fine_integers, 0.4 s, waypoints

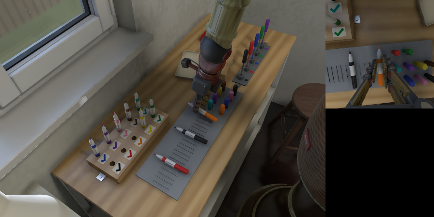R 519 -135 57, 14 -10 -99, -39 -92 3, 14. Camera 463 476 755, 19 -63 -76, -97 -23 -6
51924,-13491,5704,30036,-6142,2378,1429

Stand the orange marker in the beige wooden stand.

55931,-8115,10681,27260,-7229,8704,40
